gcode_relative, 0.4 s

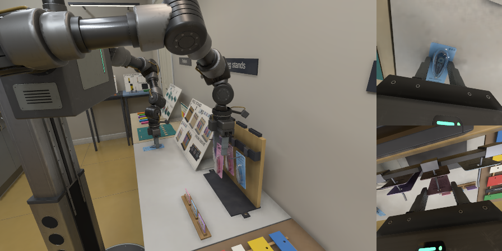R 560 -42 199, -5 -2 -100, 28 -96 0, 57. L 240 410 14, -1 1 -100, 31 -95 -1, 43. Base. Camera 448 -710 543, 0 94 -34, 100 -2 -5

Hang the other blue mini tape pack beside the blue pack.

T1 G91 G1 X16.8 Y4.9 Z-2.4 A1.5 B-5.4 C0.0 S52.8
T2 G91 G1 X0.0 Y-0.1 Z-0.8 A0.0 B0.0 C0.0 S35.5
